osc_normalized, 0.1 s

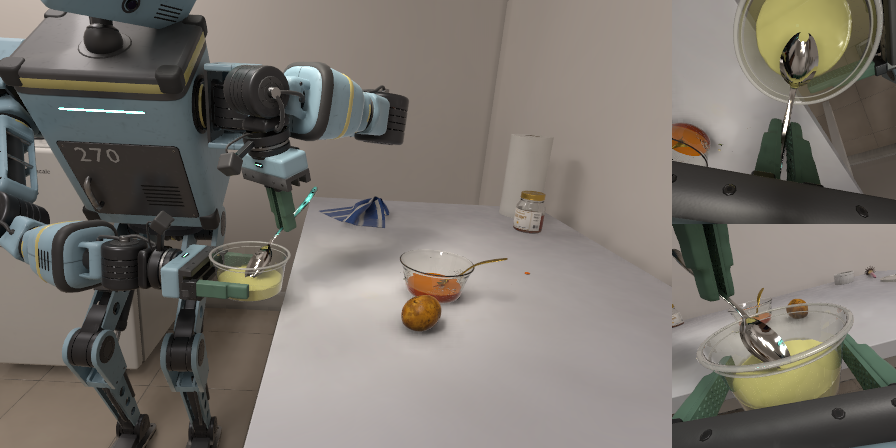R 459 351 792, 11 99 0, 99 -11 0, 103. L 410 397 868, -20 19 -96, -70 -71 1, 7. Camera 1107 474 1074, -96 1 -28, -1 100 5

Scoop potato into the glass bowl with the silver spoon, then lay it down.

[0.001, -0.001, 0.000, 0.000, 0.000, 0.000, -0.77, 0.008, -0.012, -0.033, -0.022, -0.026, 0.005, 0.99]
